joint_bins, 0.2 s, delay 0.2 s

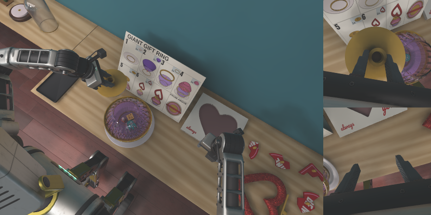R joints 131 60 -125 92 -71 90 32, 452 -358 1012, 2 1 -100, -10 -100 -1, 76. L joints 103 51 -81 114 -90 80 31, 459 137 1047, 39 -26 -88, -57 -82 -1, 34. Torso joints 358. Base. Camera 242 -219 1741, 33 15 -93, 56 -83 6

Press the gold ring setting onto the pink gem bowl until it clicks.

123 135 124 105 124 125 96 176 125 108 127 133 123 123 138 56 128 128 128 128
